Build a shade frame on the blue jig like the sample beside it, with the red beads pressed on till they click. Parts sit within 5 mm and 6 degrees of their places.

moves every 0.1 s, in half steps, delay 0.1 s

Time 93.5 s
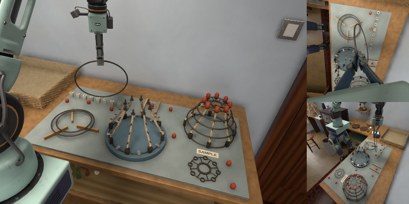C535 R462591450499600500484500599004e454489369

R615494502
R590502493
R565506488
R541506489
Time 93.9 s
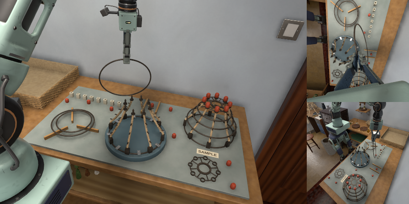C535 R483589450499600500484500599004e461492370

R527504491
R517502494
R512502497
hold
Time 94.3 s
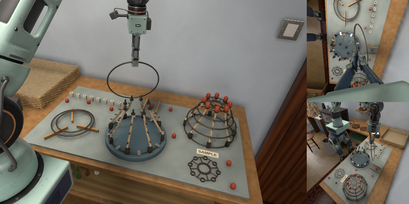C535 R490591448500600500484500599004e463493369

hold
hold
R501498490
R505498475
